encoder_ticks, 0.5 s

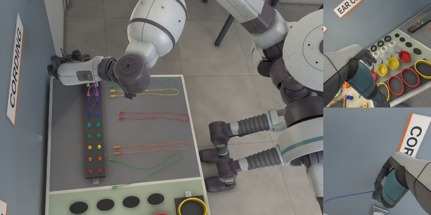R joints 159 20 -115 94 -132 85 -154, 903 -98 344, 39 -84 -38, 91 42 -1, 0, tips 25 48 133, 27 68 136, 8 55 79. L joints 5 69 76 133 89 -100 22, 435 518 252, 0 0 -100, -100 0 0, 119, tips 21 14 152, 30 -130 154, 6 -130 154. Torso joints 281. Base. Camera 805 437 1068, -22 -44 -87, -98 11 19
3862,2274,738,3115,550,3019,290,0,25,48,133,27,68,136,8,55,79,2099,2830,2918,3557,3058,911,2300,119,21,14,152,30,-130,154,6,-130,154,281,0,0,2048

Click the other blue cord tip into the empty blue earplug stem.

3768,2266,677,3174,452,3034,421,0,26,52,130,28,63,133,8,55,78,2099,2830,2918,3557,3058,911,2300,119,21,14,152,30,-130,154,6,-130,154,281,0,0,2048
